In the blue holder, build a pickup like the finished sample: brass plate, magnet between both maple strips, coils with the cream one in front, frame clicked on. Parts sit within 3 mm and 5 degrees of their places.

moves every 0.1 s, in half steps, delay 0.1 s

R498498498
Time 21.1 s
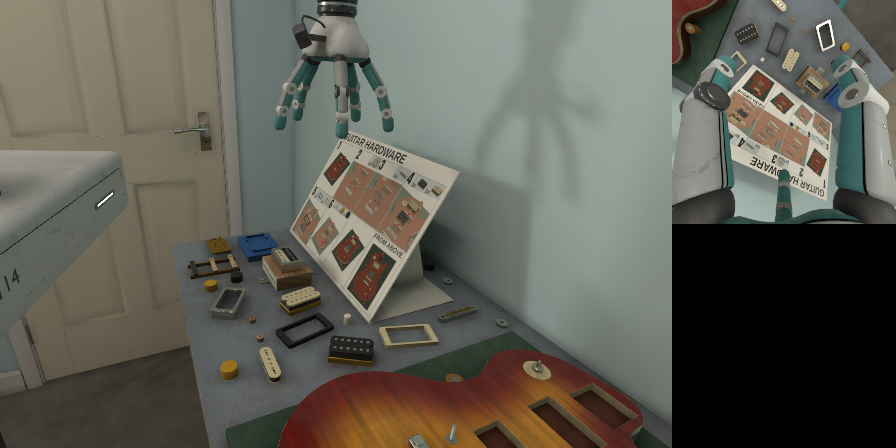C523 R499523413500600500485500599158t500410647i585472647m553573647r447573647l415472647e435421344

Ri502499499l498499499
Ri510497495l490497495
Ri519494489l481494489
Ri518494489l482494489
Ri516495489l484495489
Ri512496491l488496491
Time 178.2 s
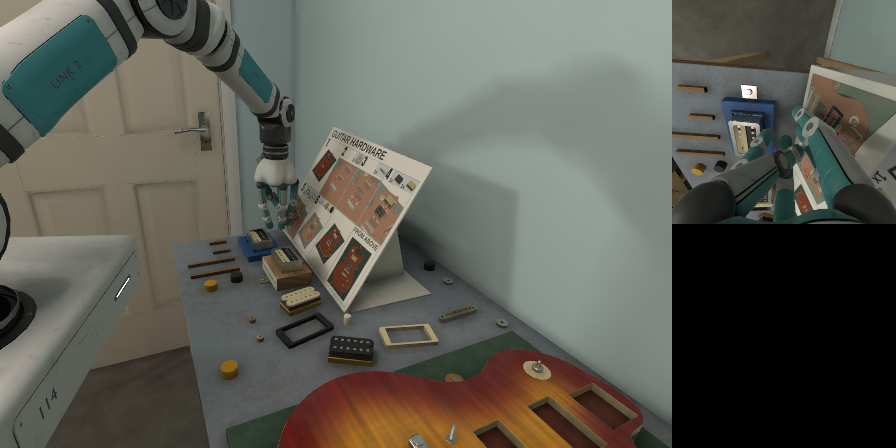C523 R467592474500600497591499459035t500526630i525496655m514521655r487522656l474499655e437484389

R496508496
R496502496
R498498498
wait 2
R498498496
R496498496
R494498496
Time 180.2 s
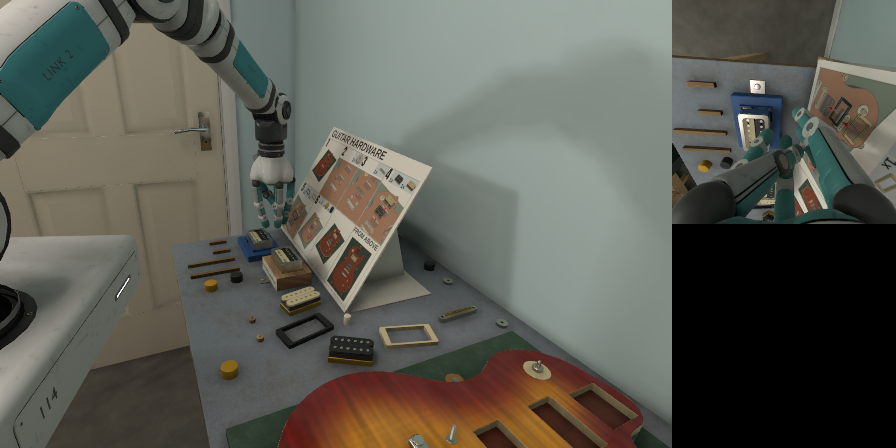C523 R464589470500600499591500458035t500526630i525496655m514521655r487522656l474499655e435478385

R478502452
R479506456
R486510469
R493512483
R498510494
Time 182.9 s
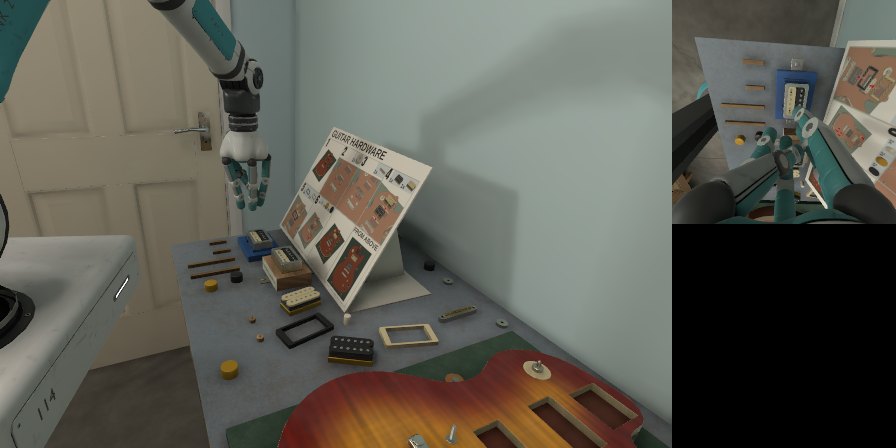C523 R453572457500600500591500458035t500526630i525496655m514521655r487523656l480500654e428462370

R500496498
hold
Rl501500499
Rl501500499
Rl501500499
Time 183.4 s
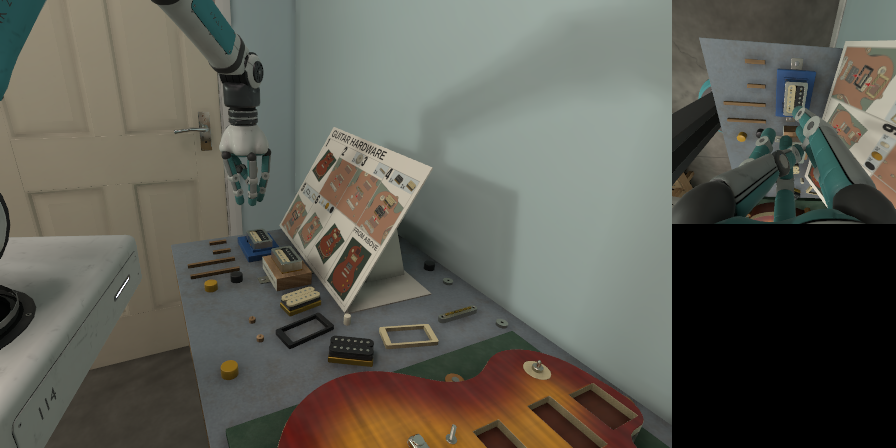C523 R453570457500600500591500458035t500526630i526496655m514521655r487523656l478500655e427461369

Rl493498501
Rt500499501l492497502
Rt500485512i509496502m506508502r494508501l483493504
Rt500454524i529488501m519525501r481524501l464485503
Rt500424524i548481496m531541496r468540496l446477497
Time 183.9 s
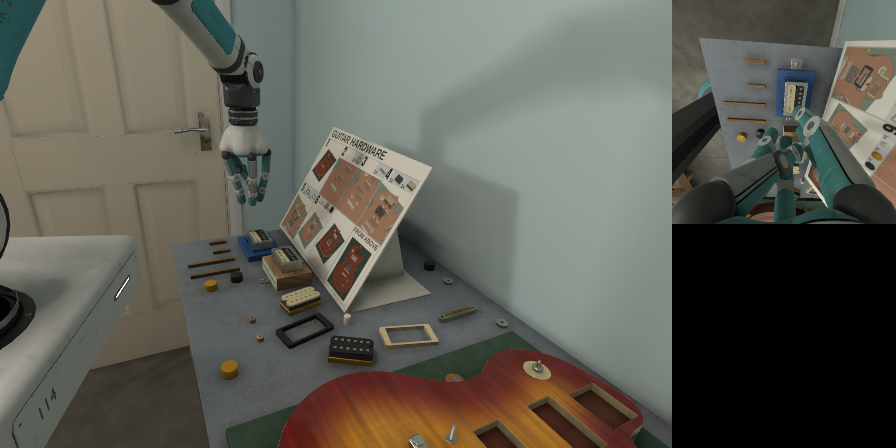C523 R453570457500600500591500458035t500522633i527496655m515522656r486524656l479499655e427461369

Rt500404507i550480490m532543490r466542490l446477490
Ri536486490m523532490r476530490l460483489
hold
Rt500479491r495507496
Rt500491495
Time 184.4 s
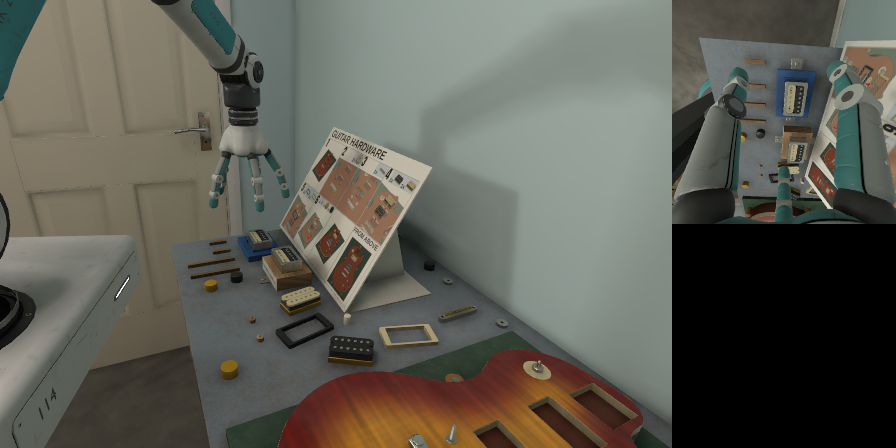C523 R453570457500600500591500458153t500419651i582473648m551570648r449570648l419474649e427461369

Rm501501499
hold
hold
hold
hold
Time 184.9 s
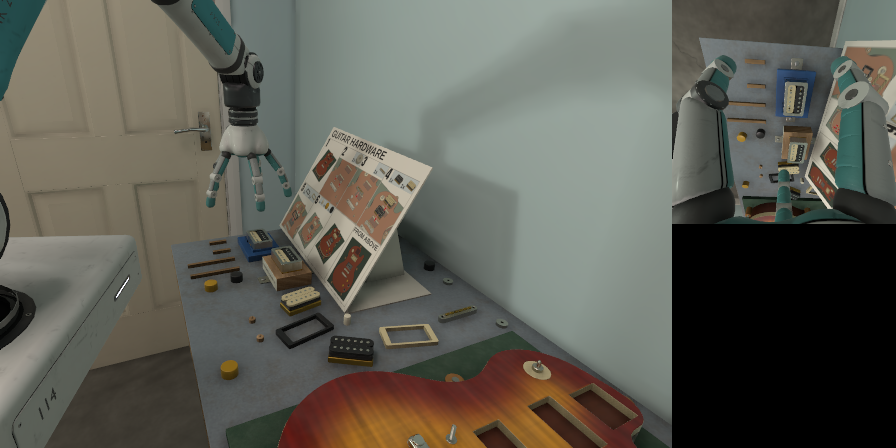C523 R453570457500600500591500458158t500410646i585473647m553573647r447573646l415472647e427461369

hold
hold
hold
hold
hold
